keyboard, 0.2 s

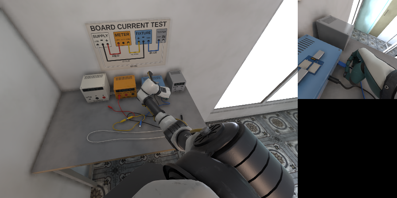R 95 660 613, -5 94 33, 99 0 17, 0, tips 17 37 106, 19 52 109, 6 44 69, -10 40 61, -21 39 56. Base. Head -40 49. Camera 685, 0 75 66, 100 0 0

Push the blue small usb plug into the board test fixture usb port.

> a1 w2 middle 0 0 -3 ring 0 0 -2 little -1 0 -1
